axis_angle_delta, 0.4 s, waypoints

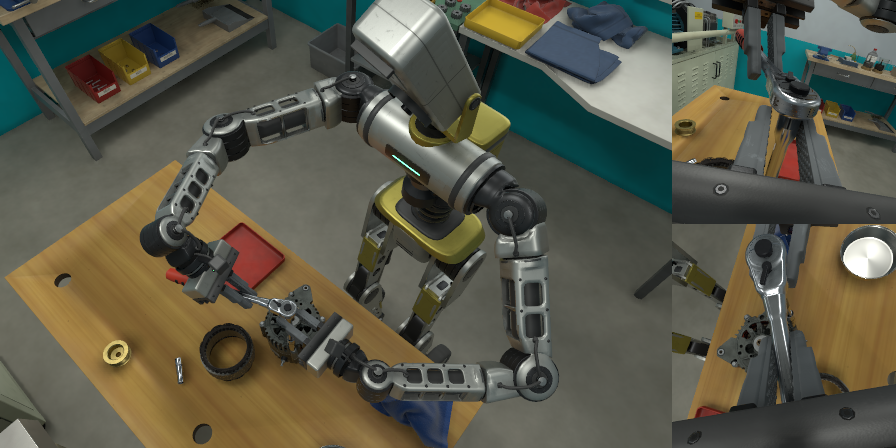R 503 -41 336, -32 53 -79, 86 51 0, 13. L 463 32 314, 17 -99 1, -99 -17 1, 23. Base. Camera 655 383 1176, -39 -43 -82, -74 68 0

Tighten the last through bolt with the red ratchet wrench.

right position: 0.0 -0.1 -0.1; rotation: 0.63 0.56 0.53 0.7; gripper: 0.0
left position: 0.0 0.0 -0.1
base: 0.0 0.0 0.0
